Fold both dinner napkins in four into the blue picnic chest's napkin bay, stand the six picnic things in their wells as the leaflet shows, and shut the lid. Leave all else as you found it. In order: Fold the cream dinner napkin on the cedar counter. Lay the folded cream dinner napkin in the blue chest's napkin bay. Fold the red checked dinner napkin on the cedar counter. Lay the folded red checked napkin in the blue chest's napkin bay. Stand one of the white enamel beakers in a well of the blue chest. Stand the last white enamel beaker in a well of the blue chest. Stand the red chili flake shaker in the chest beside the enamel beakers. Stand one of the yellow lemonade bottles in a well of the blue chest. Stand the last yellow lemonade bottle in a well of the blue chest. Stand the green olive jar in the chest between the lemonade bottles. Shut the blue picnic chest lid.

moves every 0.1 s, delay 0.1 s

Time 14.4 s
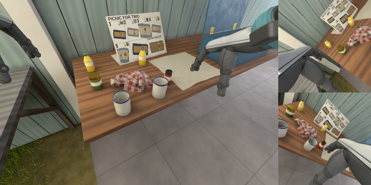C543 R545544311500600500481500598096t515488623i521606624m504606625e616526280 L428530306500600500519500402096t515512623i521394624m504394625e378512244 E489543

hold
E508509
E524530
E541551
E545556
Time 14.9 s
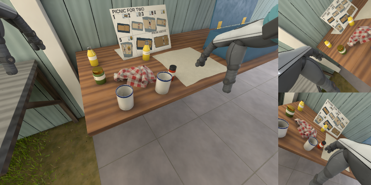C547 R550542309500600500486500599096t515488623i521606624m504606625e619525274 L432528311500600500514500401096t515512623i521394624m504394625e379510252 E492547

E533541
hold
hold
hold
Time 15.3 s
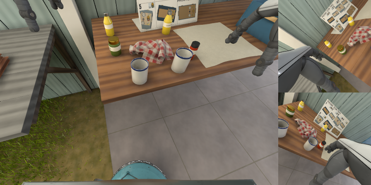C557 R560539304500600500500500600096t515488623i521606624m504606625e624521260 L444525321500600500500500400096t515512623i521394624m504394625e383507270 E500557

hold
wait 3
R500497500 L500497499
R500493499e499497501 L500492499e502499503
R500488498e498494501 L500487499e503496503
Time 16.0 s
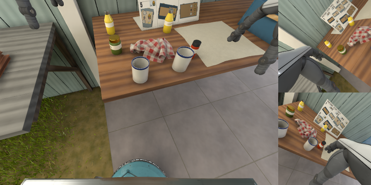C557 R561538303500600500500500600096t515488623i521606624m504606625e624521259 L445524321500600500500500400096t515512623i521394624m504394625e383507271 E500557

R500483498501500500500e498489499 L500483499501500500500e503491501
R500480499e497486499 L500480499e504488500
R500476500e496483500 L500476499e505486500
R500478500e496485501 L500478499e505486500
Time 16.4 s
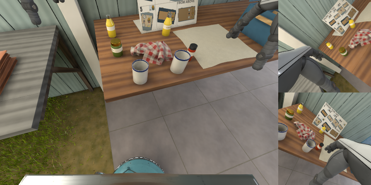C557 R560537307500600501500499600096t515488623i521606624m504606625e623524263 L445523325500600501500501400096t515512623i521394624m504394625e385510275 E500557

R500482500e497486499 L500482500e504487499
R500484500e498487498 L500484500e503487498
R500484500e498486497 L500484500e503487498
R500482500e498483496 L500482500e503484497
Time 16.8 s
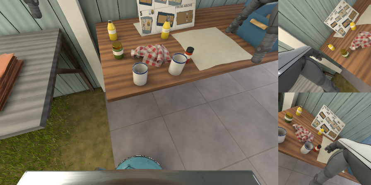C557 R560536310500600501500499600096t515488623i521606624m504606625e622525267 L444522328500600501500501400096t515512623i521394624m504394625e386512278 E500557

R500481500e498482496 L500481500e502483497
R500480500e498482496 L500480500e503482496
R500479500e497481497 L500479500e503481496
R500481500e498483497 L500481500e503483497
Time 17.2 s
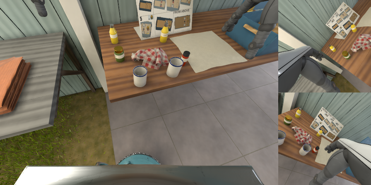C557 R561537315500600501500499600096t515488623i521606624m504606625e621527270 L444523333500600501500501400096t515512623i521394624m504394625e388514282 E500557

R500482500e498485498 L500483500e503486498
R500485500e498486497 L500485500e503487498
R500482500e498483496 L500482500e503484497
R500478500e498480496 L500478500e503481496
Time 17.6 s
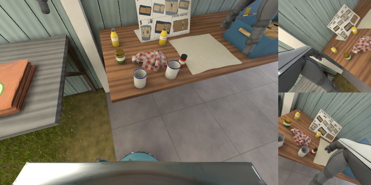C557 R561538318500600501500499600096t515488623i521606624m504606625e620528272 L444523336500600501500501400096t515512623i521394624m504394625e389515284 E500557

R500479500e497481497 L500479500e503481497
R500480500e497481497 L500480501e504482497
R500479501e497480497 L501479501e504481497
R500478500e497480497 L500478500e504480497
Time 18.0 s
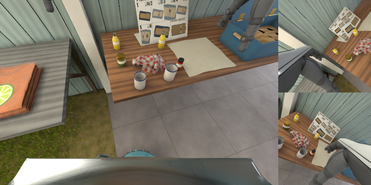C557 R561538322500600501500499600096t515488623i521606624m504606625e619529275 L444524341500600501500501400096t515512623i521394624m504394625e390517287 E500557

R500477500e497480498 L500477500e503480498
R500478501e497480498 L500478501e504481498
R500480501e497482498 L500480501e504483498
R500481500e497482498 L500481501e503483498
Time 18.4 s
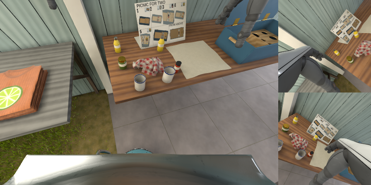C557 R561538326500600501500499600096t515488623i521606624m504606625e617530277 L445524344500600501500501400096t515512623i521394624m504394625e392518289 E500557

R500479500e497481498 L500480500e504482498
R500479501500500500500e497481499 L500479500e504483499
R500482501e497484499 L500482501e504485500
R500483501e497485499 L500484501e504486500
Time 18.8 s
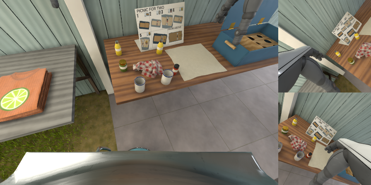C557 R561538329500600500500500600096t515488623i521606624m504606625e616531280 L445524347500600501500501400096t515512623i521394624m504394625e394519292 E500557

R500484500e498484497 L500485501e503486499
R500488500e498488498 L500488500499500500500e503489500
R500493500 L500492500e503496501
R500498501499500500500 L500498501e504501503
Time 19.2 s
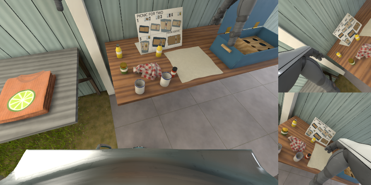C557 R561541332500600501500499600096t515488623i521606624m504606625e615534281 L445527350500600500500500400096t515512623i521394624m504394625e395523294 E500557

hold
hold
hold
hold
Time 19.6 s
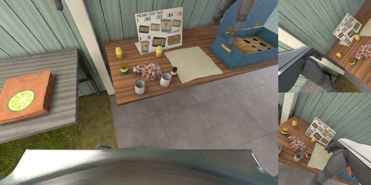C557 R560541332500600500500500600096t515488623i521606624m504606625e615533281 L445527350500600500500500400096t515512623i521394624m504394625e396523294 E500557

hold
B501497501
B504492502
B506485504
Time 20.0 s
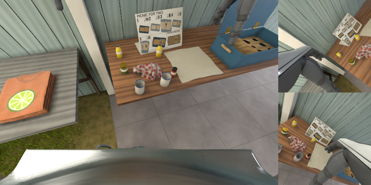C557 R561540332500600500500500600096t515488623i521606624m504606625e615533281 L445527350500600500500500400096t515512623i521394624m504394625e396523294 E500557

B509479505
B511473506
B514467508
B516462509
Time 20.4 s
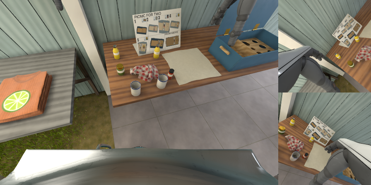C557 R561540332500600500500500600096t515488623i521606624m504606625e614533281 L445527350500600500500500400096t515512623i521394624m504394625e395523294 E500557

B518458510
R501500501 B520454511
B522449513
B524445514
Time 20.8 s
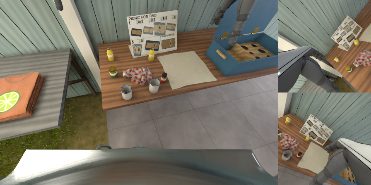C557 R561540332500600500500500600096t515488623i521606624m504606625e613533280 L445527350500600500500500400096t515512623i521394624m504394625e394523294 E500557

B525442514
B526439515
B527437516
B528436516
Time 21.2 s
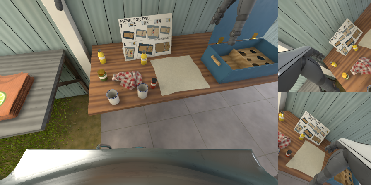C557 R560540332500600500500500600096t515488623i521606624m504606625e612533280 L445527350500600500500500400096t515512623i521394624m504394625e393523294 E500557

B529435516
B529434516
B529433516
B528434516
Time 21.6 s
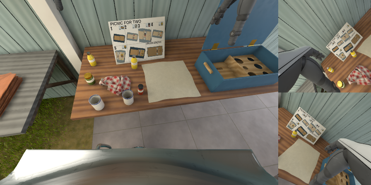C557 R560540332500600500500500600096t515488623i521606624m504606625e612533279 L445527350500600500500500400096t515512623i521394624m504394625e393523293 E500557

B528436516
B527437516
B526439515
B525442514
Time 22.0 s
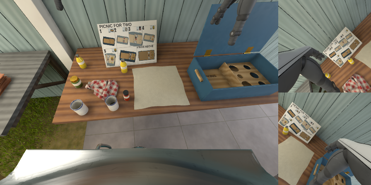C557 R560540332500600500500500600096t515488623i521606624m504606625e612533279 L445527350500600500500500400096t515512623i521394624m504394625e393523293 E500557

B524445513
B522449513
B520453512
B518458510
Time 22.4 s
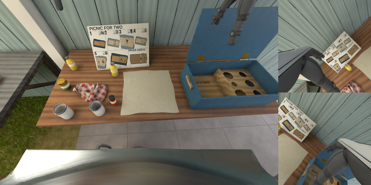C557 R560540332500600500500500600096t515488623i521606624m504606625e612533280 L444527350500600500500500400096t515512623i521394624m504394625e393523294 E500557

B516463509
B514468508
B511473507
B509479505
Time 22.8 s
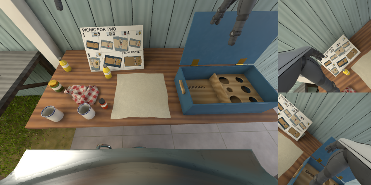C557 R560540332500600500500500600096t515488623i521606624m504606625e613533281 L444527350500600500500500400096t515512623i521394624m504394625e394523294 E500557

B506485504
B504491502
hold
hold
